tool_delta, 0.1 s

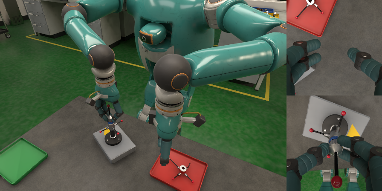R -121 461 500, 0 100 0, -85 0 53, 10, tips 0 -14 145, 12 12 146, -12 13 146. L 54 409 311, 0 100 -1, -13 -1 -99, 39, tips 0 29 146, 12 -28 147, -12 -27 146. Base. Camera 613, 0 59 81, 100 1 0

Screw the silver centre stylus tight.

R501500500500500557490t500512495i500492497m500491496 L500500500500500500501t500500500i500500500m500500500 B500500500
